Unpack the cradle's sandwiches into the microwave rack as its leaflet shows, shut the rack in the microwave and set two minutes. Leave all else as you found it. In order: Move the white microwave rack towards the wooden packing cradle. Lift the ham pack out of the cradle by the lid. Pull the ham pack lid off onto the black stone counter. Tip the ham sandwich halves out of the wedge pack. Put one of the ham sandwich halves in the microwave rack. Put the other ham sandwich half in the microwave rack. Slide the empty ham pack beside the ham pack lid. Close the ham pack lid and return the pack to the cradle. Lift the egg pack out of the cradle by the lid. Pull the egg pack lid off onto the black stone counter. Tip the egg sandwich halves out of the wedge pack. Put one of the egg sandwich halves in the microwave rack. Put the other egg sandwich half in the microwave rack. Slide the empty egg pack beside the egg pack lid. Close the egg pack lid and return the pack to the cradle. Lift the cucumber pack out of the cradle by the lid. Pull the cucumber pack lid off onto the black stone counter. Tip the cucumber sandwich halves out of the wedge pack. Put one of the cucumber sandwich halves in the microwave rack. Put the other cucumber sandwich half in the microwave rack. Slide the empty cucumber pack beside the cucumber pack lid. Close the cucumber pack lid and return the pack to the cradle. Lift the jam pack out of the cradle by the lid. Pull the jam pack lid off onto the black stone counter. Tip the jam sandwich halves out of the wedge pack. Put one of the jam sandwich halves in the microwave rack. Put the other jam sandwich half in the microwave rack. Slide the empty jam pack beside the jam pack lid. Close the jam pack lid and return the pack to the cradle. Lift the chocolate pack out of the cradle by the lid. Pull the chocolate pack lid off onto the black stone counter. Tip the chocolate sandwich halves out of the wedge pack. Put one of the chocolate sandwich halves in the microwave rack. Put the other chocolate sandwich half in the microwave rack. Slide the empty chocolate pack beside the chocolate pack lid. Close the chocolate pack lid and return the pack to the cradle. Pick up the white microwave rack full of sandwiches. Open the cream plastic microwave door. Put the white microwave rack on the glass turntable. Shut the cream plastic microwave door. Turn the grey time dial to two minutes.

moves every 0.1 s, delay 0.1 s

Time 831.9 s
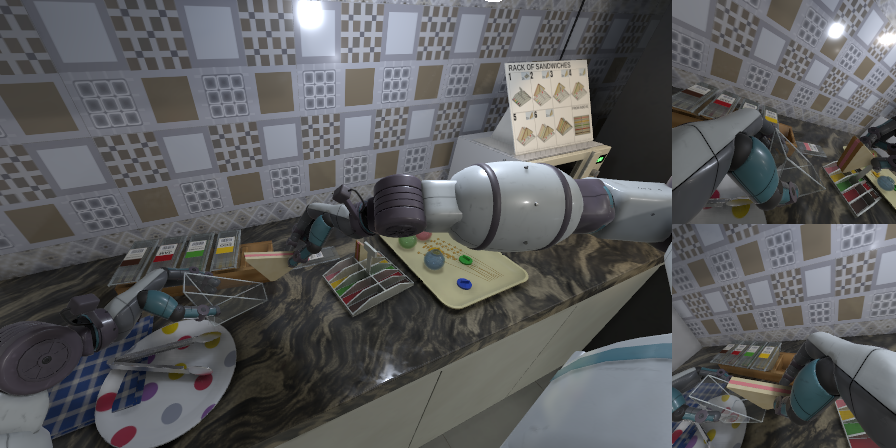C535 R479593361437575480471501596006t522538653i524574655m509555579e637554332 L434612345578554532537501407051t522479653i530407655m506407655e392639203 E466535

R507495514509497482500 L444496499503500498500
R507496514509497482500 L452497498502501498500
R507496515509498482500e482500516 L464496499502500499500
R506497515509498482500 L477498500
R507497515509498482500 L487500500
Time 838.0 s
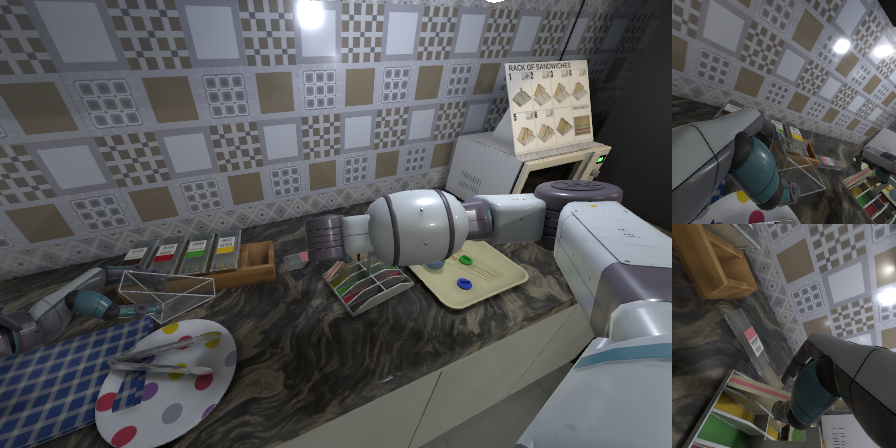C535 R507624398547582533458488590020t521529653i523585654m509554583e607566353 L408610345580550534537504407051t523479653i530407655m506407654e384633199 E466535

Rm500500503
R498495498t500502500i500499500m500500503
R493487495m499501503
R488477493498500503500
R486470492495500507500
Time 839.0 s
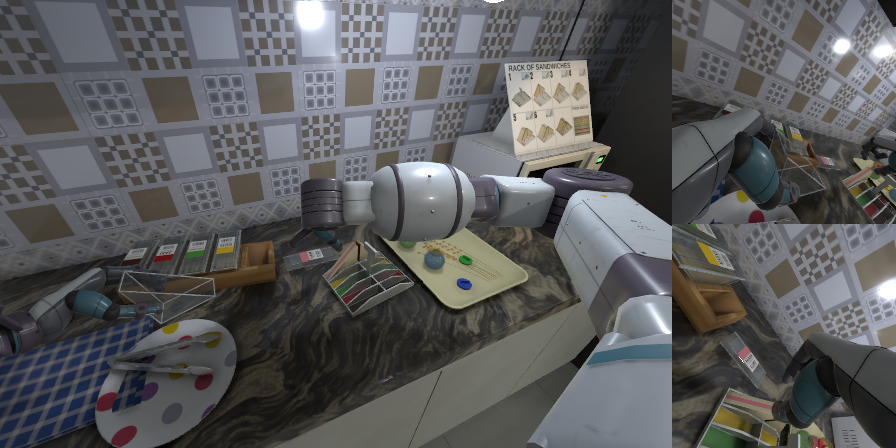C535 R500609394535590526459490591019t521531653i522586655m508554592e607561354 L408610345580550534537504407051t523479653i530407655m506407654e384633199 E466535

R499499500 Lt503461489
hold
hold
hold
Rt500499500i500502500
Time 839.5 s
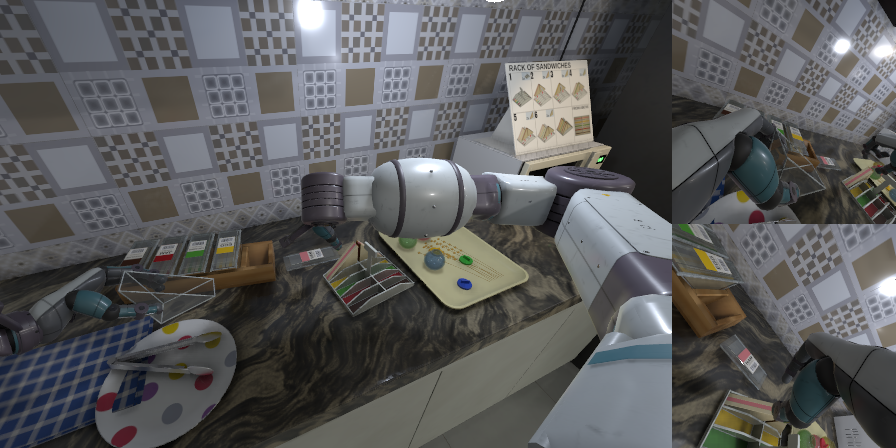C535 R499608393534591524460491591019t521531653i522586655m508554592e607560354 L408610345580550534537504407051t523479653i530407655m506407654e384633199 E466535

Rt500489502i499512502
Rt500474502i499528501
Rt500463499i499533499
Rt501469497i500530496
Rt500479496i500518496
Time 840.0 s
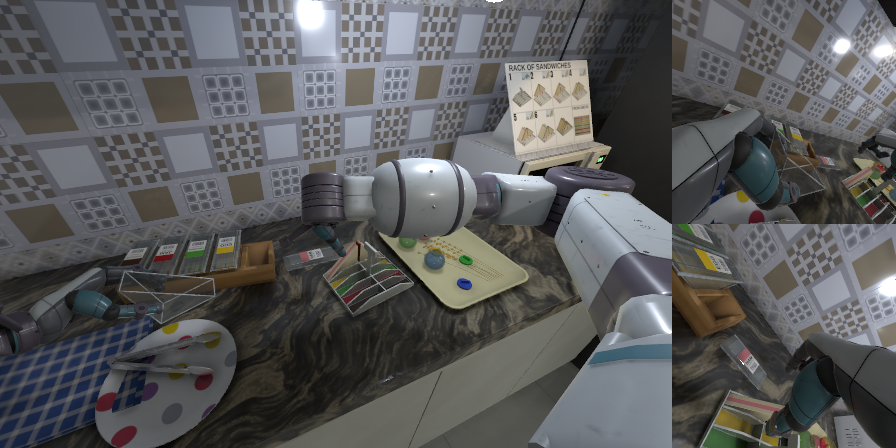C535 R499608393534591524460491591064t521501655i521617656m508554593e607560354 L408610345580550534537504407051t523479653i530407655m506407654e384633199 E466535

hold
Rt500495499
hold
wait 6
Lt502461489
hold
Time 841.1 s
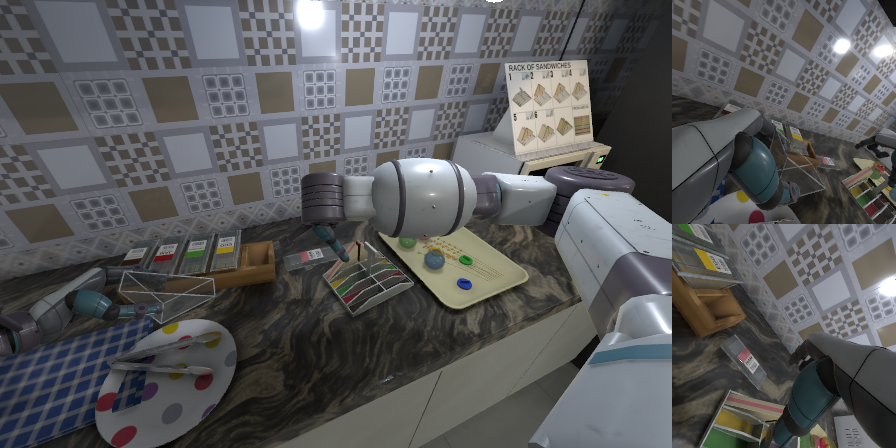C535 R499608393534591524460491591086t522486652i521629652m508554593e607560354 L408610345580550534537504407051t523479653i530407655m506407654e384633199 E466535

hold
hold
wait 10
R497501512497500504500t500506502i500495502
R494502525495501508500t500510501i500489502
R490504539492502512500t500512501i500486502
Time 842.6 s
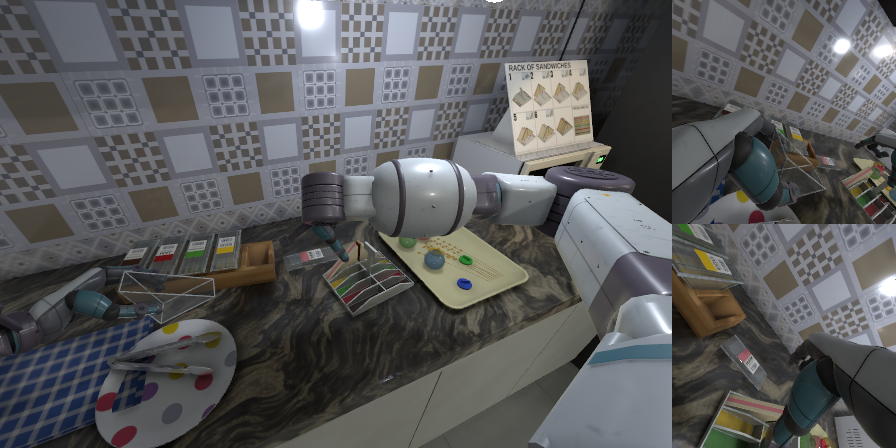C535 R499608395533592523460491591084t522487652i521629653m508554593e607560354 L408610345580550534537504407051t522479653i530407655m506407655e384633199 E466535

R487508547490503515500t500512500i500486500
R485519547489503517500t500511500i500489500
R483531540490503516500t500511500i500490500
R484543525493502514500t500510499i500490494e494515500
R486548512495502511500t500510494i501489489e495516499
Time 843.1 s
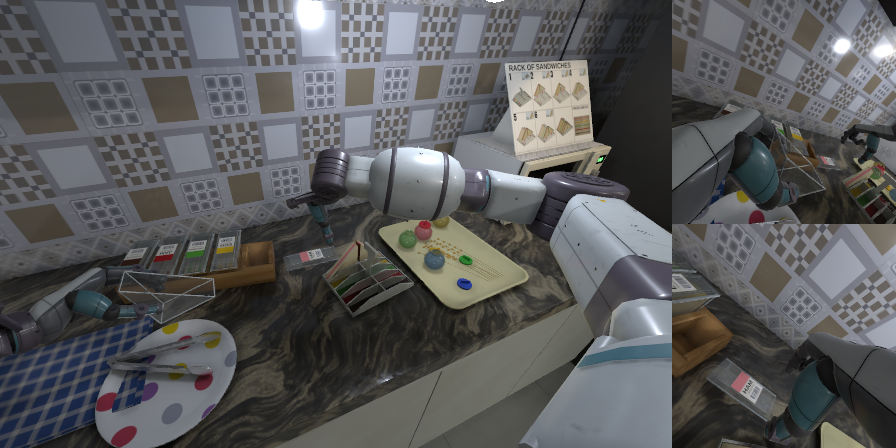C535 R491616415511599505466499594055t522506653i521608655m508554593e606564354 L408610345580550534537504407051t522479653i530407655m506407655e384633199 E466535

R490543502498501507500t501511487i502490484e497515498
R493532499499501504500t502511483i501497492e498513498
R496518498t502505489i502497492e499507499
R498510499t501504492i500501501
R499504500500500501500t501501497i501498496
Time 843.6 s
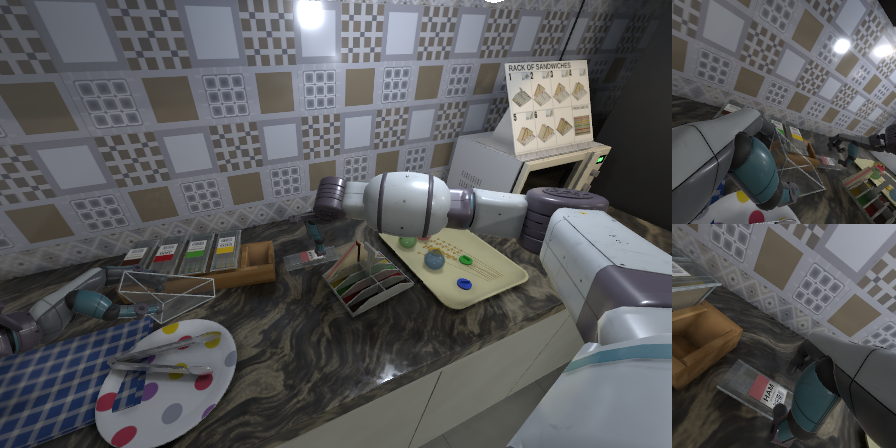C535 R486635417501600500468501595032t524522637i523595639m508554593e603570353 L408610345580550534537504407051t522479653i530407655m506407655e384633199 E466535

hold
Rt501500499
hold
Rt499500500
Rt499500500
hold
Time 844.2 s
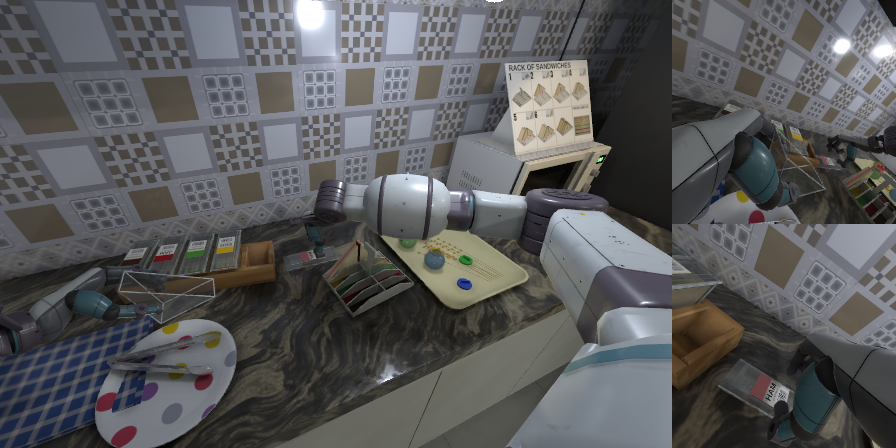C535 R485636417500600500468500595030t524524634i525593636m508554593e603571353 L408610345580550534537504407051t522479653i530407655m506407655e384633199 E466535

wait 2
R495507499
R490514498
R489519497500501500500
R490518497501501500500
R495515498
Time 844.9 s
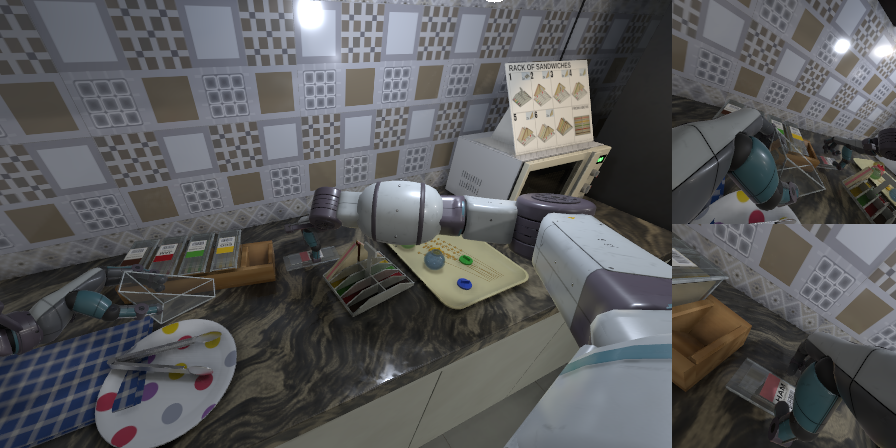C535 R482641416500600500469500595029t524524634i525593636m508554593e601573354 L408610345580550534537503407051t522479653i530407655m506407655e384633199 E466535

R498512499
R500510500
R500510500
R500506500
hold
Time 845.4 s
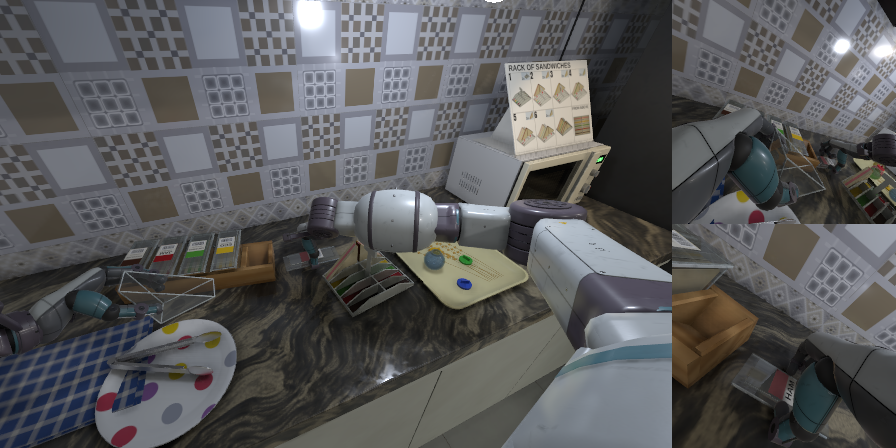C535 R481646417500600501469499595029t524524634i525592635m508554593e599576354 L408610345580550534537504407051t522479653i530407655m506407655e384633199 E466535

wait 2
Ri500497500
Ri500495500
hold
Ri500500501
Rt501508499i501494499m500500498
Rt501516496i502487496m501499496
Rt502522494i503481493
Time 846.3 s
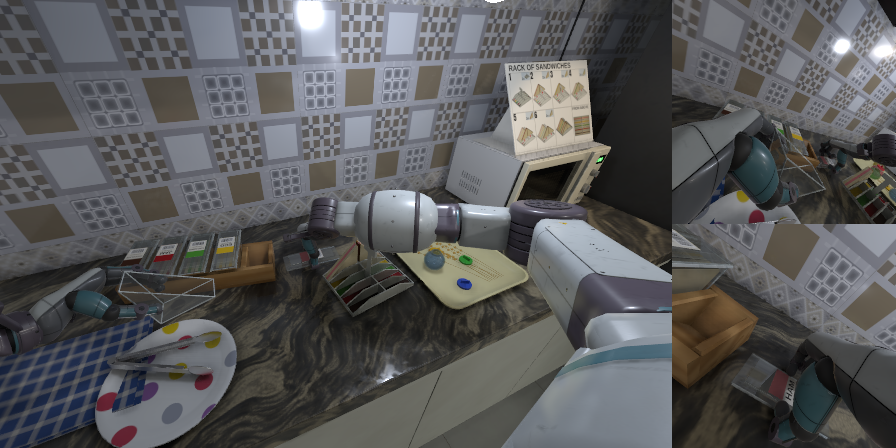C535 R481646417499600501469499595027t524525633i525590634m508554592e599577354 L408610345580550534537504407051t522479653i530407655m506407655e384633199 E466535

Rt502520494m500500496
Rt502521493i503480493m500500496
Rm500500496
Rm500500496
hold
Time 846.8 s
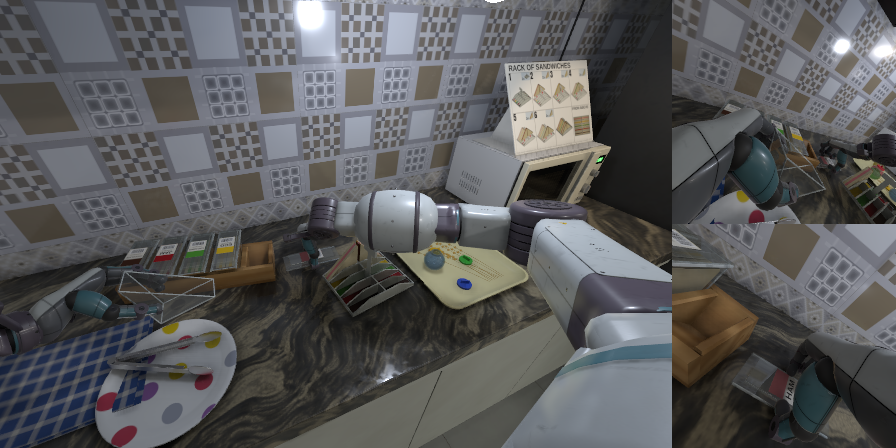C535 R481646417500600501469499595026t524526633i525590634m509554585e599577354 L408610345580550534537504407051t522479653i530407655m506407655e384633199 E466535

Rm500500496
hold
Rm500501497
R500499500499500500500
R500492500499499502500
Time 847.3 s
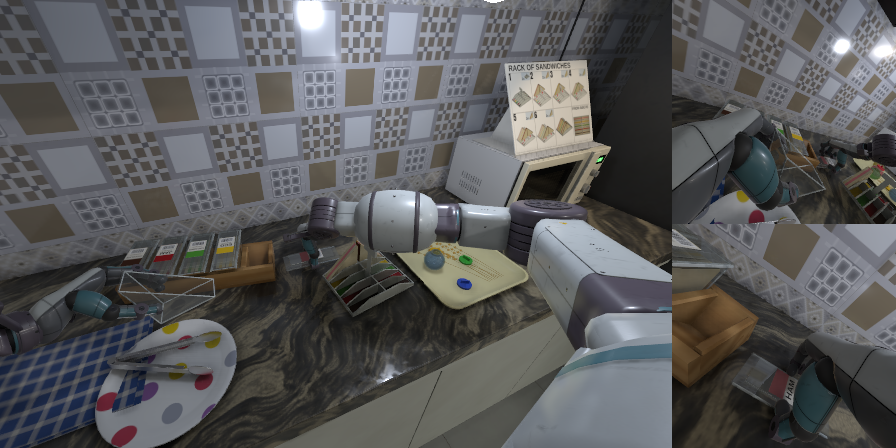C535 R481646416499600501469499595026t524526633i525590634m509555580e599577354 L408610345580550534537504407051t522479653i530407655m506407655e384633199 E466535

R502480500498499504500m500501499e510489498 L506502501
R505467498498499506500e516483497 L517505502
R506459494497499508500e521481495 L529509503t504461489
R506458489496499510500 L538513504499500499500
R503463480496499511500 L544514505
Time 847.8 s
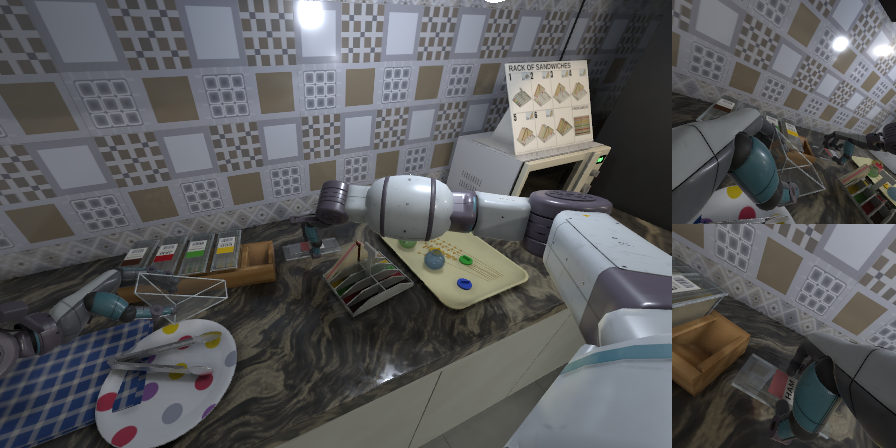C535 R482633414490599497467500594026t524526634i525590635m509556579e605571353 L416612346580550534537503407051t522479653i530407655m506407655e386635199 E466535

R498476466495498512500 L545515505499500499500
R492489454495498512500 L545516505
R490496449495498512500 L544515505499500500500
R489500447495498511500 L544515505
R488501448495498511500e514499491 L544515506498500499500
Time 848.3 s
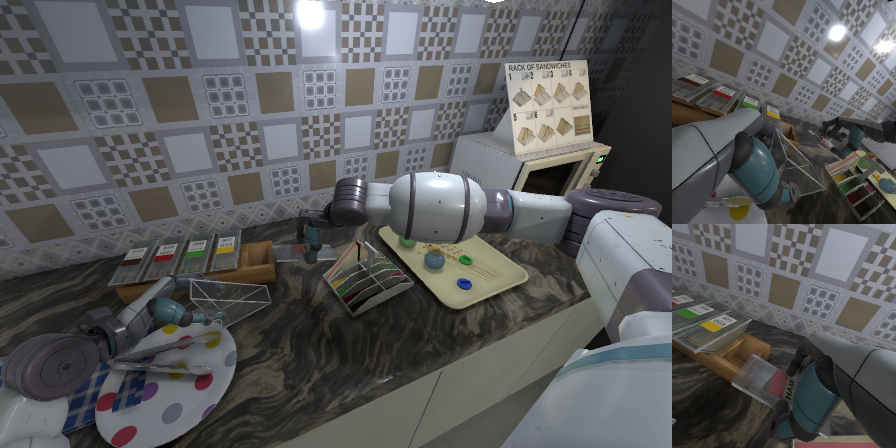C535 R479623394470595490464499593026t524526634i525590635m509556579e616568347 L439620349580550533537501407051t522479653i530407655m506407655e396642202 E466535

R488501448495498511500 L540517506
R489502448495498511500 L532522505
R490502454495498510500 L521523503
R492501466496498507500 L511521502
R494501479498499505500 L504516501
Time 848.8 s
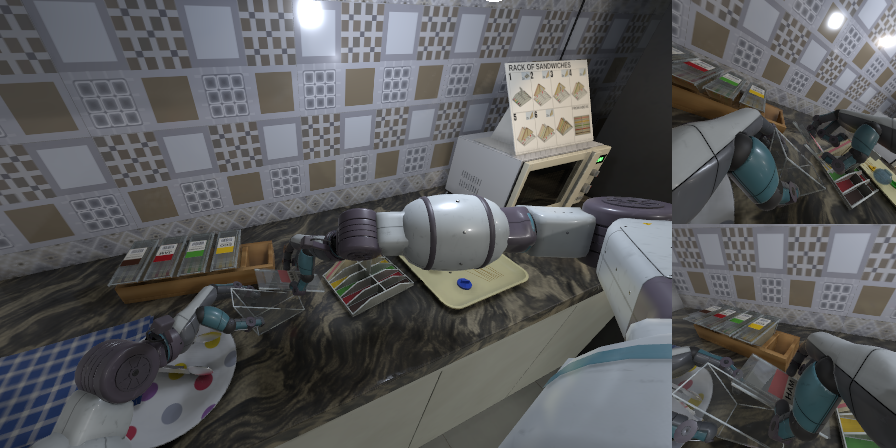C535 R472623369454587482462499592026t524526634i525590635m509556579e622569342 L455629351581550532537500407051t522479653i530407655m506407655e407649204 E466535

R497501488499499503500 L501511501
R499501495 L501506501
R500500498
R500500499499500500500
hold
